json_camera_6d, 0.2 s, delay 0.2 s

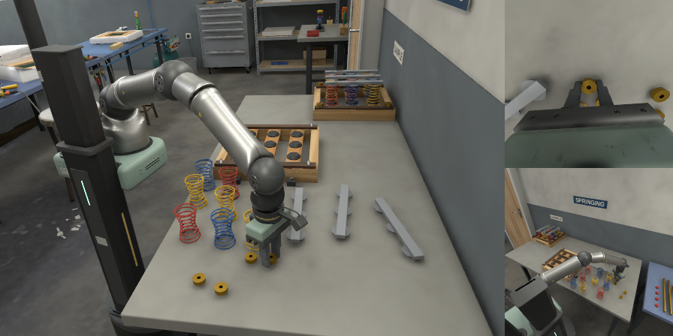R 44 211 882, 6 87 48, -64 41 -65, 29. Base. Camera 628, -6 -87 -48
{"arm": {"position": [0.044, 0.211, 0.882], "rotation": [0.769, 0.266, -0.581, -0.636, 0.409, -0.655], "gripper": 0.029}, "base": [0.000, 0.000, 0.000]}

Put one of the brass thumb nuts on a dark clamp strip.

{"arm": {"position": [0.042, 0.181, 0.866], "rotation": [0.775, 0.263, -0.575, -0.629, 0.411, -0.659], "gripper": 0.000}, "base": [0.000, 0.000, 0.000]}
